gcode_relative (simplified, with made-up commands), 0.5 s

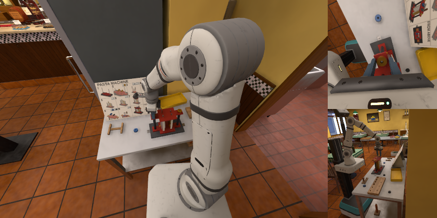R 432 193 189, 0 0 -100, 100 -6 0, 37. Base. Camera 2 147 721, 66 -3 -75, -4 -100 0

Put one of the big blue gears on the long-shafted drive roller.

G91 G1 X-0.2 Y5.1 Z22.3 A0.0 B0.0 C1.7 S49.5
